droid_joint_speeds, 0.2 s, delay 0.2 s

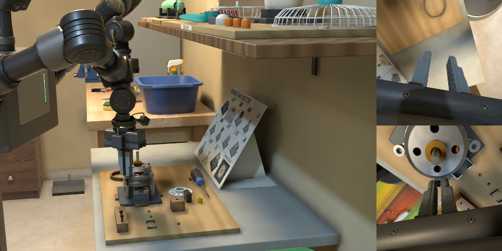R joints 115 13 -117 118 -60 12 -62, 443 -105 109, 0 0 -100, 96 -27 0, 8. L joints 136 31 -100 135 -71 37 -91, 360 183 281, 0 0 -100, -95 31 0, 27. Torso joints 682. Base. Camera 822 -1457 558, -14 96 -22, 99 14 -1

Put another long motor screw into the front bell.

[0.00, 0.00, 0.00, 0.00, 0.00, 0.00, 0.00, 0.82, 0.00, 0.00, 0.00, 0.00, 0.00, 0.00, 0.01, 0.76, 0.000, 0.000, 0.000, 0.00]
